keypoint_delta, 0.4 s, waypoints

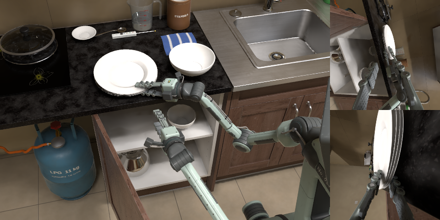R -93 1022 1116, -91 23 33, 20 97 -13, 20. L -21 984 904, -32 24 92, -3 -97 24, 43. Camera 1952, 0 72 70, 100 -1 0

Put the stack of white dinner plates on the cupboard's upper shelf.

R596494460492521443486484451 L501499499499500500499500500
